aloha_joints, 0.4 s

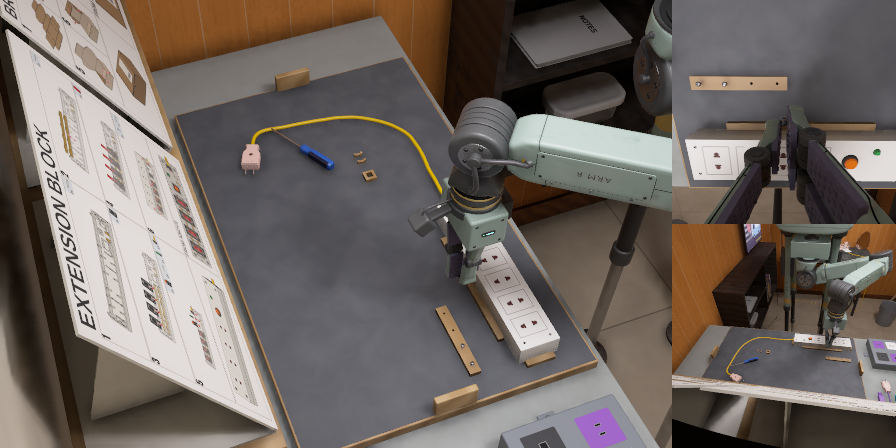R joints -85 109 81 120 69 88 -40, 604 149 102, 0 1 -100, 6 -100 -1, 4. Torso joints 605. Base. Camera 972 861 1124, -17 -63 -76, -96 28 -2
[-1.477, 1.905, 1.413, 2.087, 1.211, 1.538, -0.692, 0.04, 0.605, 0.000, 0.000, 0.000]

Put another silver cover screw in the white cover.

[-1.406, 1.897, 1.306, 2.301, 1.156, 1.544, -0.994, 0.00, 0.605, 0.000, 0.000, 0.000]
